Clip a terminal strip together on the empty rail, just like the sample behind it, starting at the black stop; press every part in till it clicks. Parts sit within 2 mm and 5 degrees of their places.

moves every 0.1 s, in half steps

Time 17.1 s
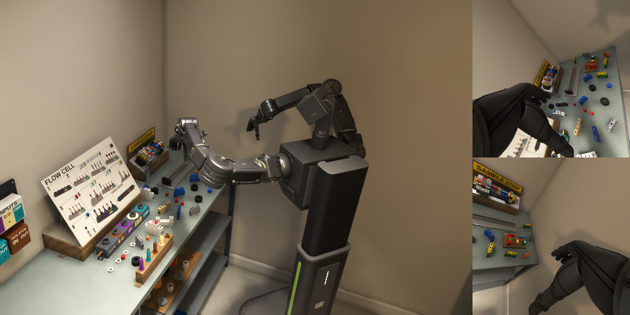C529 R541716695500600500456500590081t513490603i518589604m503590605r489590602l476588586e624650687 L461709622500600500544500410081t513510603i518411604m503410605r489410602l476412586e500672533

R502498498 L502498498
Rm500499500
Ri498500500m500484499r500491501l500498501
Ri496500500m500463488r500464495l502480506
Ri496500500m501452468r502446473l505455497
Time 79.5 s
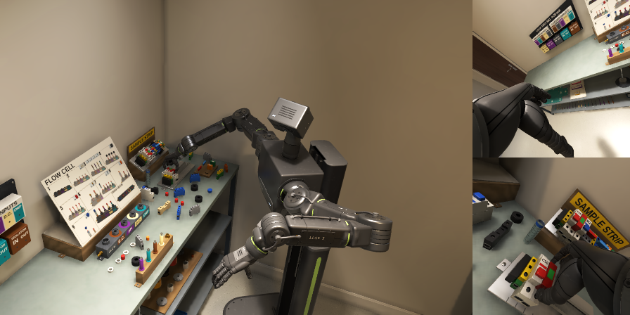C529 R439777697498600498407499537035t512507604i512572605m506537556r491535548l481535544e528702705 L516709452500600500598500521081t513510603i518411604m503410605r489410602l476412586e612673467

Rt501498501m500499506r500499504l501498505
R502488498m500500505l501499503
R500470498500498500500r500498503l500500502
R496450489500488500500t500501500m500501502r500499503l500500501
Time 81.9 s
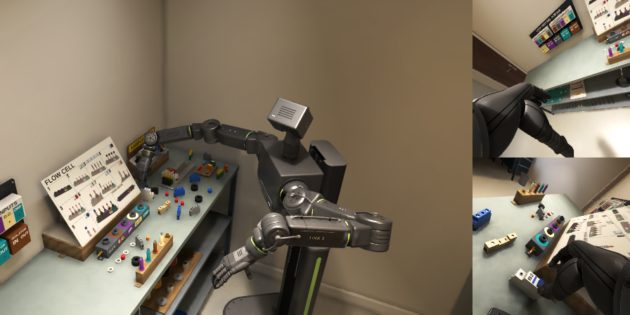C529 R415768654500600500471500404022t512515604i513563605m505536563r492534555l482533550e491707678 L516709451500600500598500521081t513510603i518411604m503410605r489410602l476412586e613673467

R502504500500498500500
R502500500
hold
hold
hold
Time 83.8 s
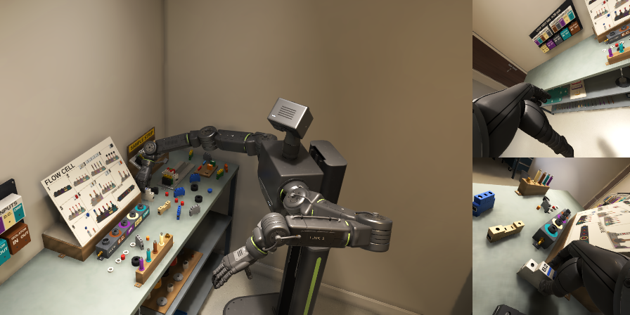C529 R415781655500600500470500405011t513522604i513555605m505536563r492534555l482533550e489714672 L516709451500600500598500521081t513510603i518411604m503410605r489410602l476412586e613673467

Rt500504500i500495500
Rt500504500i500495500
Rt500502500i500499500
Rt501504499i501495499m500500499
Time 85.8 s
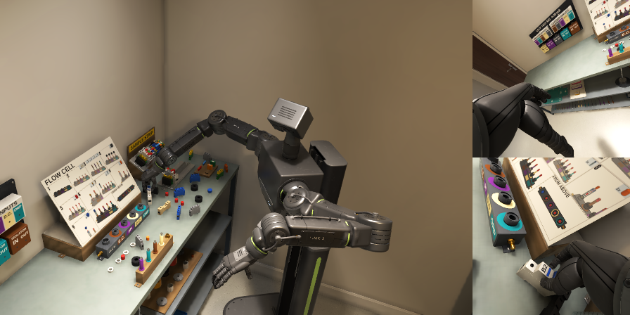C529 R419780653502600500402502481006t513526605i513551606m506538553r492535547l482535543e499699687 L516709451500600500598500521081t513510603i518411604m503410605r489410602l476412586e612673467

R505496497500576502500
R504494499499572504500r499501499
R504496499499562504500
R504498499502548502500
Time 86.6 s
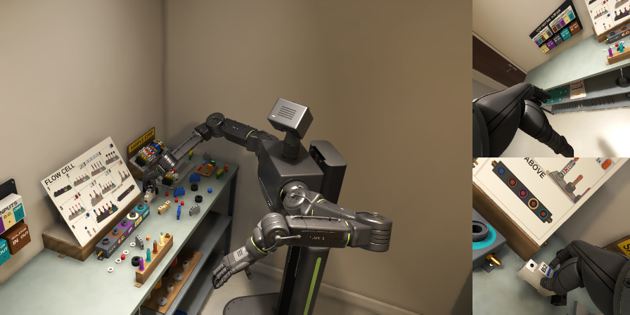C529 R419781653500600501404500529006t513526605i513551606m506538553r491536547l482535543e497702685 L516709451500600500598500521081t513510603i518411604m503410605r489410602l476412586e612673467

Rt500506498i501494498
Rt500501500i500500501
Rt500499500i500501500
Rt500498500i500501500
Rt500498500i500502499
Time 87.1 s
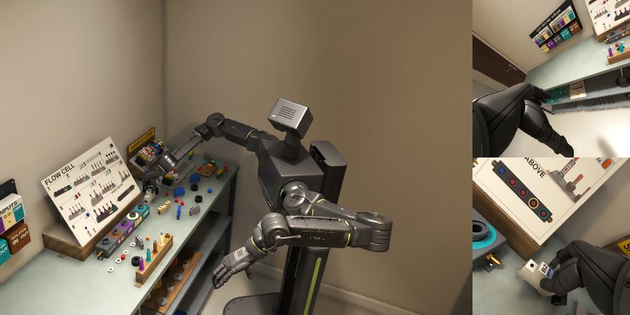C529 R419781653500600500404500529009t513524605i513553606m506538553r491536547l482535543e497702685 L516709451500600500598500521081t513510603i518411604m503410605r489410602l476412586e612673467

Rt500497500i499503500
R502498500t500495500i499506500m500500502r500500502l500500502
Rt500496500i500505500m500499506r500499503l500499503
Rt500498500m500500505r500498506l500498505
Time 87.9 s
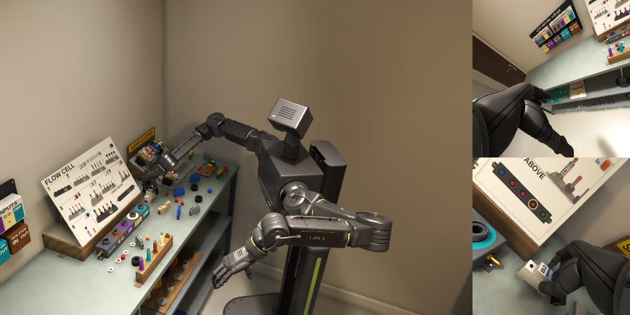C529 R419780653500600501404500529016t513519605i513559606m506537561r491534553l482533548e497702685 L516709451500600500598500521081t513510603i518411604m503410605r489410602l476412586e612673467

R502438500500480500500t500493500i500507500l501500501e518472520
R502424500500464500500t500488500i500512500r500500502l500500501e527466526 Le498498500
R502426502500448500500t500484500i500516500l500500501
R502438500498438500500
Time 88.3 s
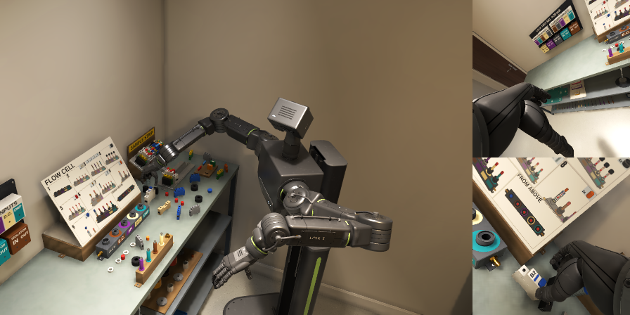C529 R419770653501600501401500514032t513509605i513570606m506537562r491534554l482533549e501697689 L516709451500600500598500521081t513510603i518411604m503410605r489410602l476412586e612672467

R502452500498432500500r500500501
R502464500498430500500
R502474500500428502500
R502480502500428502500
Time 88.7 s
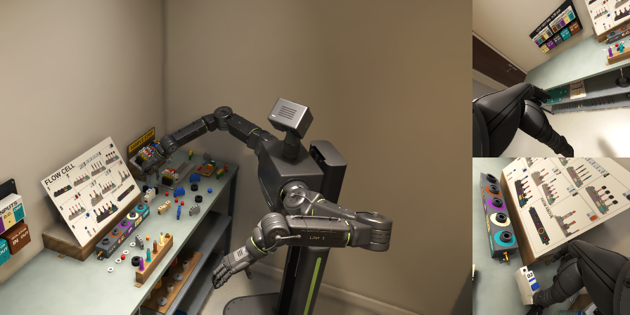C529 R420764653501600501404501471042t513502605i513577606m506537562r491534555l482533550e504696692 L516709451500600500598500521081t513510603i518411604m503410605r489410602l476412586e612673467

R502486502500428502500
R500490502500428502500
R502494500500428502500
R502498498500426502500
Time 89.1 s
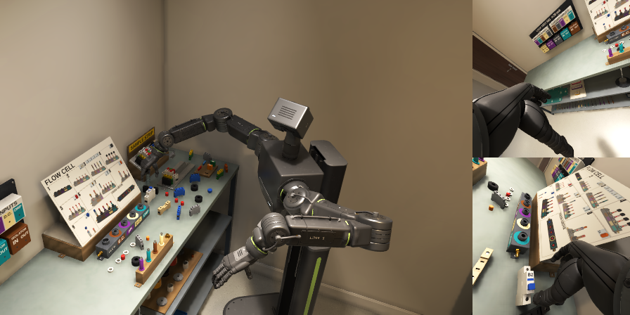C529 R420762653501600501419501441042t513502605i513577606m506537562r491534555l482533550e504698692 L516709452500600500598500521081t513510603i518411604m503410605r489410602l476412586e612673467

R502502498498426502500e470516477
R502508498498426502500
R500514498498432502500
R502520498500438502500
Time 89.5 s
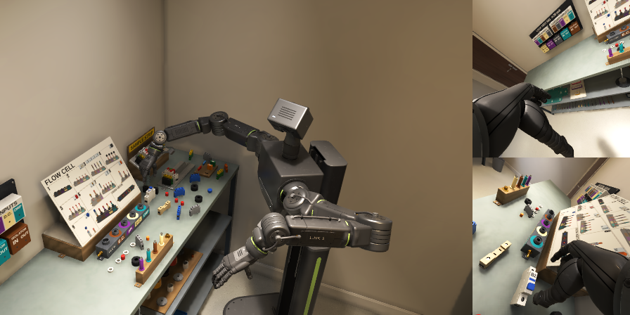C529 R420764653500600500452500412042t513502605i513577606m506537562r491534555l482533550e500701688 L516709451500600500598500521081t513510603i518411604m503410605r489410602l476412586e612673467

R502526498500452500500
R502530500500466500500
R502524500500480500500
hold
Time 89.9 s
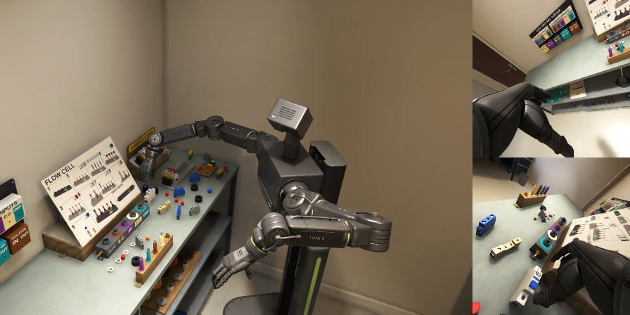C529 R420768653500600500470500405042t513502605i513577606m506537562r491534555l482533550e495705683 L516709451500600500598500521081t513510603i518411604m503410605r489410602l476412586e612673467

hold
hold
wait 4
R502508500
R504518501
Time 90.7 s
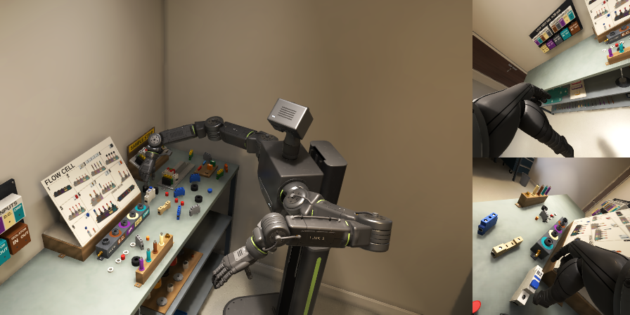C529 R420769653500600500471500404042t513502605i513577606m506537562r491534555l482533550e495705682 L516709451500600500598500521081t513510603i518411604m503410605r489410602l476412586e612673467

R504532501
R504540501
R504544501
R502544500t500501500i500499500
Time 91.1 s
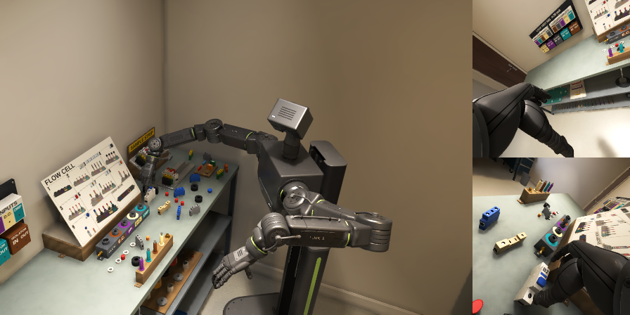C529 R420776653500600500471500404042t513502605i513577606m506537562r491534555l482533550e494708681 L516709451500600500598500521081t513510603i518411604m503410605r489410602l476412586e612673467

R502536500500502500500t500503500i500497500
R502528500
R502516500t500503500i500497500
Rt500503500i500497500
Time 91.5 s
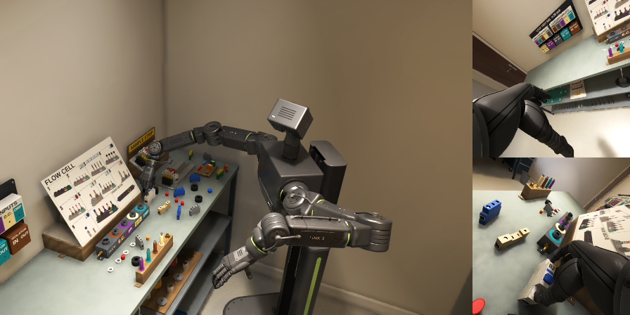C529 R420780653500600500470500405038t513505605i513574606m506537562r491534555l482533550e493711680 L516709451500600500598500521081t513510603i518411604m503410605r489410602l476412586e612673467

R502504500
Rt500503500i500497500
Rt500503500i500497500
Ri500497500
Rt500503500i500497500
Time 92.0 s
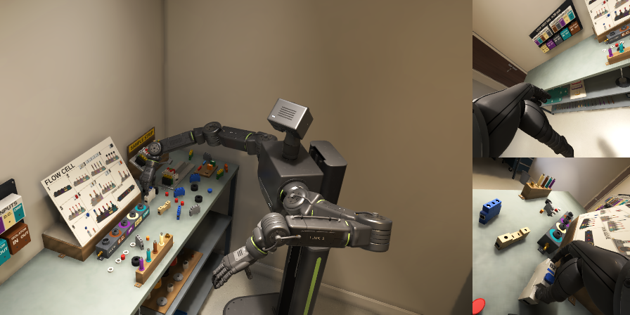C529 R420781653500600500470500405032t513509605i513570606m506537562r491534555l482533550e493712680 L516709451500600500598500521081t513510603i518411604m503410605r489410602l476412586e612673467

Rt500503500i500496500
Rt500504500i500496500
Rt500504500i500495500
Rt500499500i500499500
Rt500506499i500493499r500500499
Rt501514498i501486497m500500497r500500497l501500498
Rt501519497i501482496
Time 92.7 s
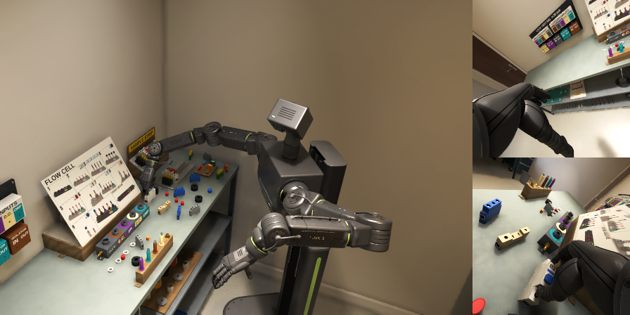C529 R420781653500600500470500405027t513512605i513565605m506537562r491534554l482533549e493712680 L516709451500600500598500521081t513510603i518411604m503410605r489410602l476412586e612673467

hold
Rt501520496i502482496m500500497r500500498l501500498
Rr500500498
Rm500500497r500500498l500500498
hold
R502494500m500500498r500500498l500500498
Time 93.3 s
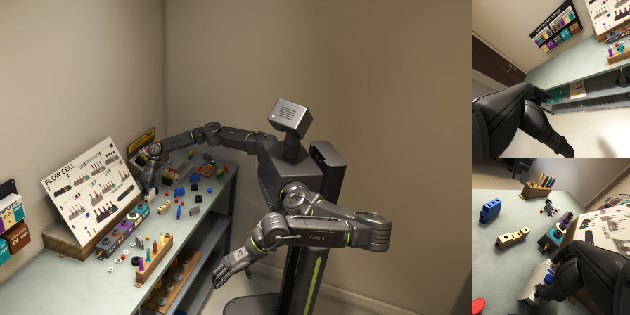C529 R420781653500600500470500405026t513513604i512564605m506537556r492534551l482533546e493712680 L516709452500600500598500521081t513510603i518411604m503410605r489410602l476412586e612673467

R502478500
R502456500m500500498r500501498l500501498
R504426501e510462519
R503400503498502500500e514446521
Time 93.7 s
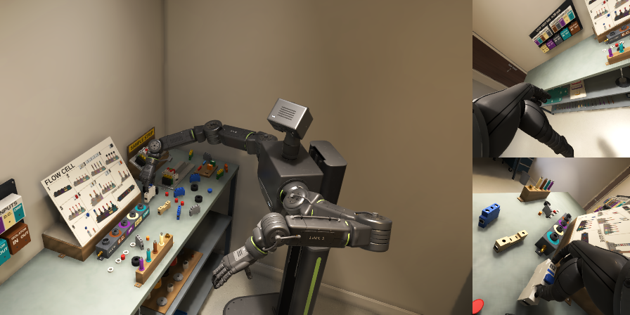C529 R420775653500600500470500405026t513513604i512564605m506537554r492534549l482534544e494709681 L516709452500600500598500521081t513510603i518411604m503410605r489410602l476412586e612673467

R507376508498506500500m500501498r500501499l500501499
R509364514500512500500
R513358525500522500500
R518360539500534500500
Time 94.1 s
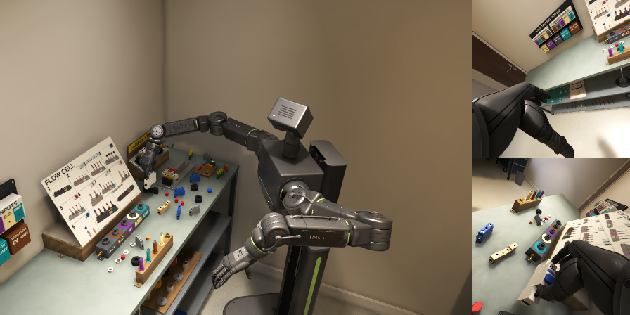C529 R421755655500600500465500407026t513513604i512564605m506538552r492535548l482535543e499699687 L516709451500600500598500521081t513510603i518411604m503410605r489410602l476412586e613672468

R525372555500548500500t500519496r500501499
R530390566500560500500
R535412575498568500500
R536434580498572500500
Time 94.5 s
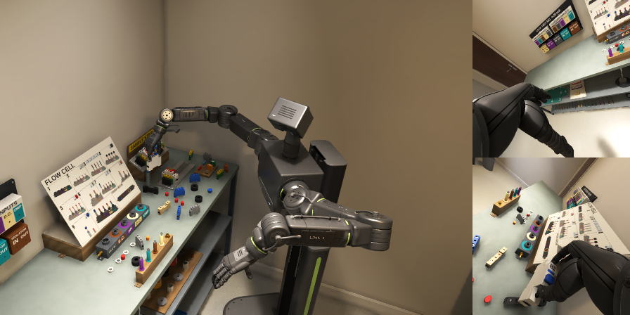C529 R425737664500600500439500421026t512512604i512564605m506538552r492536547l482535543e510694696 L516709452500600500598500521081t513510603i518411604m503410605r489410602l476412586e613672467

R538454580498572500500
R536470580500572500500
R536482580500572500500
R536492580500572500500
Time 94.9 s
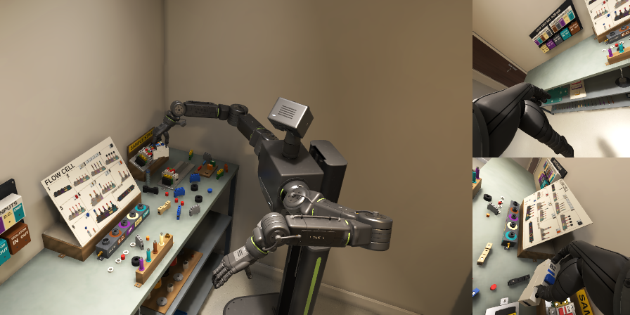C529 R429731676500600500415500447026t511512604i512564605m506538552r492536547l482535543e522695703 L516709452500600500598500521081t513510603i518411604m503410605r489410602l476412586e612672467

R536506580500574500500
R537516582500574500500
R537534582500574500500
R536550580500572500500e549524511
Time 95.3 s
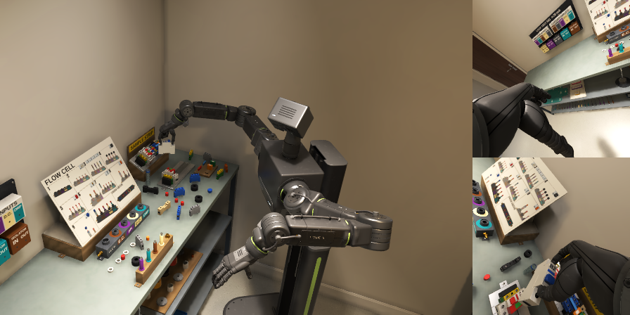C529 R435733690500600500401500490026t511513604i512564605m506538552r492536547l482535543e531698706 L516709452500600500598500521081t513510603i518411604m503410605r489410602l476412586e612672467

R535576575500568500500e541524507
R530598568500562500500e532522505
R525618555500550500500t502519496i502481496e520514502
R520630539500536500500e502510498
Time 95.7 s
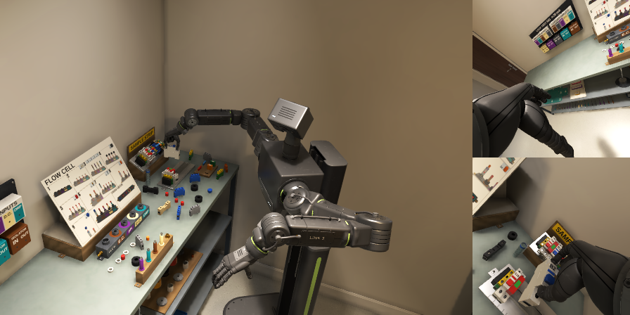C529 R440747701500600500403500525026t511512604i512564605m506538552r492536547l482535543e537701707 L516709452500600500598500521081t513510603i518411604m503410605r489410602l476412586e612673467

R513632523500522500500
R510624512500512500500
R505602505
R506576501
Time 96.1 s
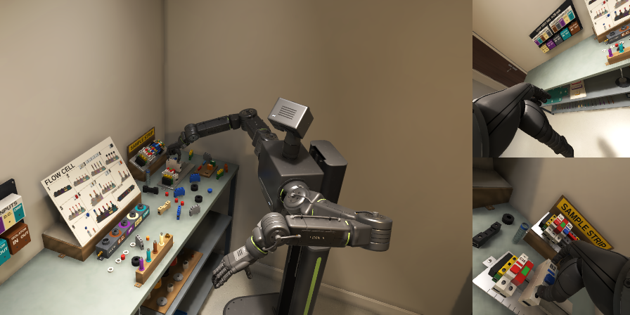C529 R441766704500600499406501534026t512513604i512564605m506538552r492536547l482535543e535702707 L516709452500600500598500521081t513510603i518411604m503410605r489410602l476412586e612673467

R504546499
hold
hold
hold
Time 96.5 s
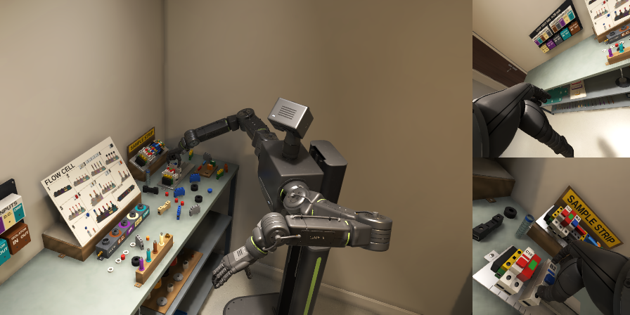C529 R442774705500600499406501534026t512513604i512564605m506538552r492536547l482535543e533702706 L516709452500600500598500521081t513510603i518411604m503410605r489410602l476412586e612673467

R502498500
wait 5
R499500494500502502500
R497504487500504502500
R496506483
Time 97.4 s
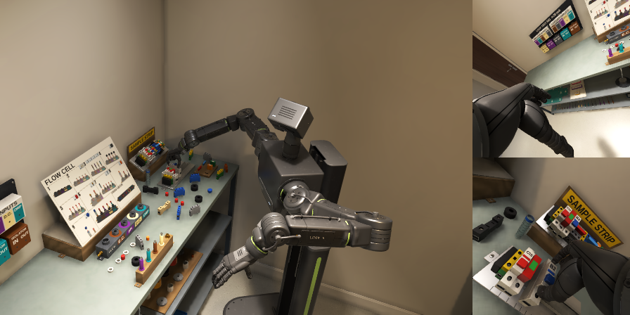C529 R441774704500600499406500535026t512513604i512564605m506538552r492536547l482535543e533702706 L516709452500600500598500521081t513510603i518411604m503410605r489410602l476412586e612673467

R496508483
R497506485
R498506489
R499508494
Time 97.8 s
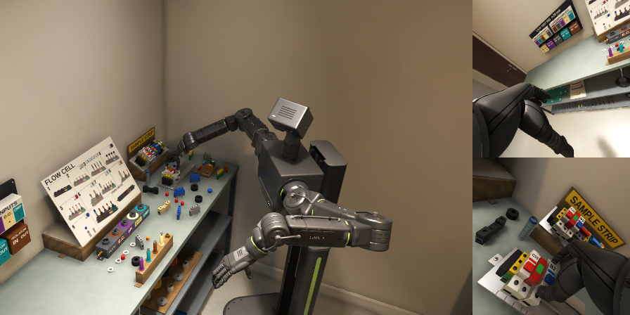C529 R440775701500600499407500536026t512513604i512564605m506538552r492536547l482535543e531702706 L516709452500600500598500521081t513510603i518411604m503410605r489410602l476412586e612673467

R501510496
R500512498
R502510500
R502508500
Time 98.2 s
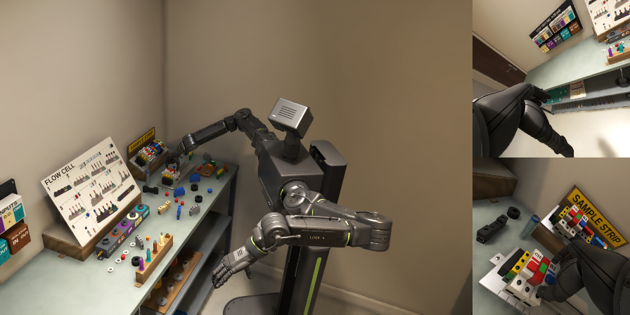C529 R440777701500600499407500536026t511512604i512564605m506538552r492536547l482535543e530702705 L516709452500600500598500521081t513510603i518411604m503410605r489410602l476412586e612673467

hold
hold
hold
R502512500t503524495i503477494m500500501
R503518503t505536488i506465487r500500501
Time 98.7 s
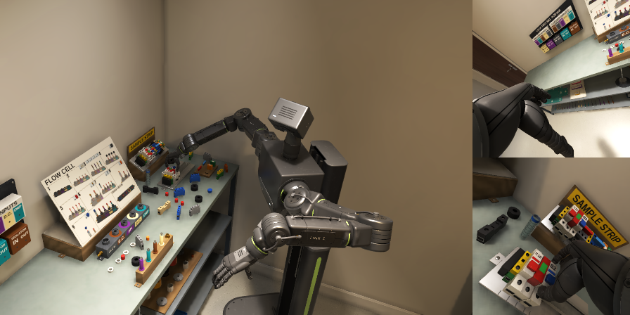C529 R440777701499600499407500536026t511513604i512564605m506538552r492536547l482535543e529702705 L516709451500600500598500521081t513510603i518411604m503410605r489410602l476412586e612673467

R503524503t506542484i507460482
R503528505t506543483i507460482r499500500
R503530505
R503532507
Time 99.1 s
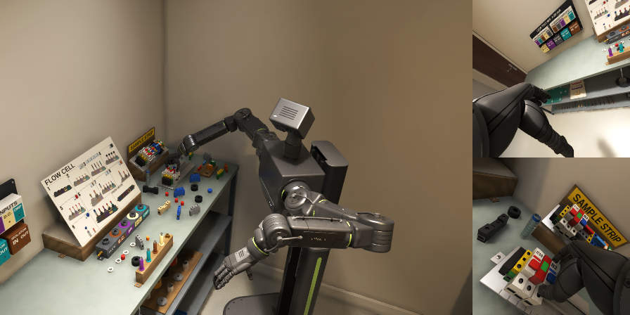C529 R441778701499600500407499536024t511515604i512565605m506538553r491536547l482535543e529702705 L517709451500600500598500521081t513510603i518411604m503410605r489410602l476412586e612672467

hold
hold
R499530506
hold
hold
